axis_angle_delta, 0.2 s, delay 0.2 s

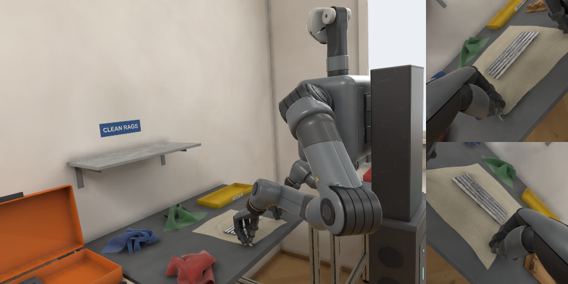R 320 -50 27, -1 -1 -100, 97 23 -1, 0, tips 15 46 123, 24 51 125, 6 51 125, -13 48 121. L 303 169 27, 0 0 -100, -99 16 0, 0, tips 14 -43 123, 23 -47 124, 6 -51 125, -13 -47 121. Base. Camera -297 927 502, 69 -71 -13, -72 -69 -8

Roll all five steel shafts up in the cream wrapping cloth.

right position: 0.0 0.0 0.2; thumb: 0.1 -0.3 0.1; index: 0.0 0.1 0.0; middle: 0.0 0.1 0.0; ring: 0.0 0.3 0.0
left position: 0.0 0.0 0.3; gripper: 0.0; thumb: 0.7 -3.0 -1.5; index: -0.2 1.7 -0.8; middle: 0.0 1.1 -0.6; ring: 0.0 0.0 0.0
base: 0.0 0.0 0.0
